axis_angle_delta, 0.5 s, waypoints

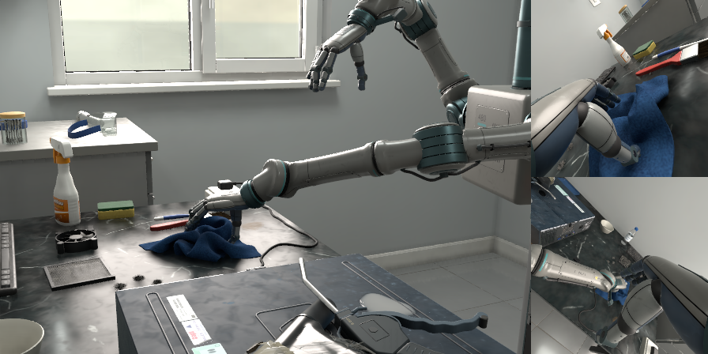R 493 0 376, 0 0 -100, 94 35 0, 93, tips 15 -10 122, 21 103 119, 4 105 123, -13 105 119, -28 101 98. L 778 -41 37, 31 -15 -94, -86 39 -34, 80, tips 15 0 122, 21 -95 122, 4 -95 123, -12 -96 120, -28 -95 102. Camera 855 1217 469, -15 -96 -23, -99 16 0

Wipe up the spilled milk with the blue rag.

right position: 0.0 0.0 0.0
left position: 0.1 0.0 -0.4; gripper: 5.2; thumb: 0.0 -1.4 0.0; index: 0.0 1.6 0.2; middle: 0.0 1.6 0.0; ring: 0.0 1.5 0.0; little: 0.0 1.1 0.4
